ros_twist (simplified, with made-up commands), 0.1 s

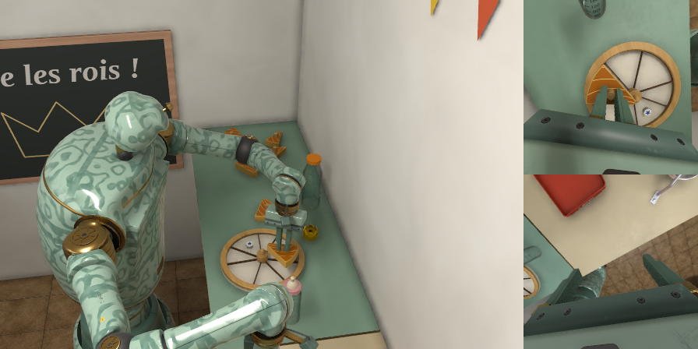R 523 -410 251, 0 0 -100, 0 -100 0, 110. L 502 102 105, -3 -20 -98, -99 17 -1, 14. Base. Camera 602 -1085 1293, -11 78 -61, 99 14 1

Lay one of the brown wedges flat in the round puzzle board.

right_twist: {linear: {x: 0.000, y: 0.000, z: 0.000}, angular: {x: 0.00, y: 0.00, z: 0.00}}
right_gripper: {position: 0.110}
left_twist: {linear: {x: 0.002, y: 0.001, z: -0.059}, angular: {x: 0.05, y: -0.03, z: 0.05}}
left_gripper: {position: 0.000}
cmd_vel: {linear: {x: 0.000, y: 0.000}, angular: {z: 0.00}}
